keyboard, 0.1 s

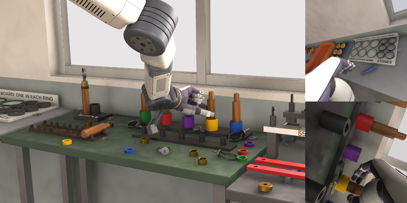R 160 354 1419, 92 37 13, -14 0 99, 31, tips 14 23 124, 23 69 125, 6 69 125, -10 42 57, -22 41 52. L -619 72 1462, 0 100 0, 23 0 -97, 96, tips 15 12 123, 21 -106 124, 4 -106 125, -13 -107 122, -28 -104 102. Base. Camera 1220, -1 22 98, 100 3 0

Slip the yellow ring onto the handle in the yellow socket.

R> z5 ring 0 1 -2 little 1 -2 3
